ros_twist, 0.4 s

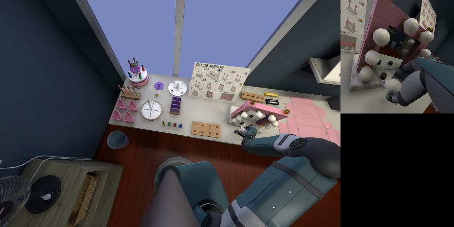R 520 347 93, 11 33 -94, 93 31 22, 28, tips 15 23 124, 24 67 126, 6 67 125. Base. Head 80 67. Camera -50 230 913, 7 38 -92, 99 -17 0

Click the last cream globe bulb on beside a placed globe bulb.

twist: {linear: {x: 0.222, y: -0.098, z: -0.044}, angular: {x: 0.98, y: 0.57, z: -1.24}}
gripper: {position: 0.014}
thumb: {thumb_x: 0.000, thumb_y: 0.000, thumb_z: 0.000}
index: {index_x: 0.000, index_y: 0.000, index_z: 0.000}
middle: {middle_x: 0.000, middle_y: 0.000, middle_z: 0.000}
cmd_vel: {linear: {x: 0.000, y: 0.000}, angular: {z: 0.000}}
head: {pan: 0.00, tilt: 0.00}
